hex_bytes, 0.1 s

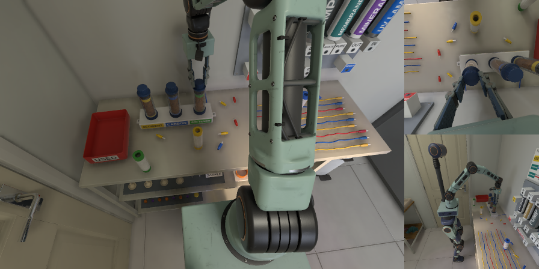R -13 512 595, 0 100 0, -95 0 -31, 38. Base. Head -8 57. Camera 741, 0 84 54, 100 0 0

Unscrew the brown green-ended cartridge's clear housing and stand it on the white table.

7FE8047FE7FD7FF562FEB800800800800800
